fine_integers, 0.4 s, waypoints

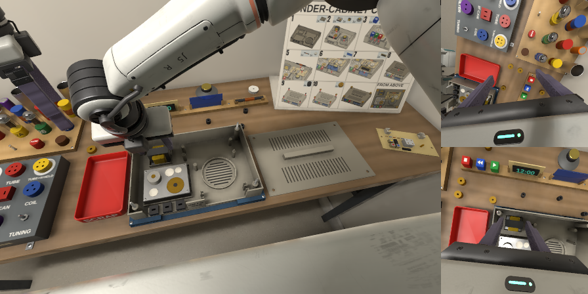R 444 104 67, 35 1 -94, 3 -100 0, 62. L 537 314 143, -7 0 -100, 88 48 -7, 118. Base. Head -10 55. Camera 141 -12 464, 56 -10 -82, -17 -99 0
44367,10375,6731,-30870,-425,-5564,6152,53682,31351,14285,-15750,-26449,614,11847,0,0,0,-1729,9612

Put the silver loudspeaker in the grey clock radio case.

48948,7544,10731,-30919,-472,-5399,6152,53748,31307,14259,-15748,-26419,555,11847,-63,2,-4,-1729,9608
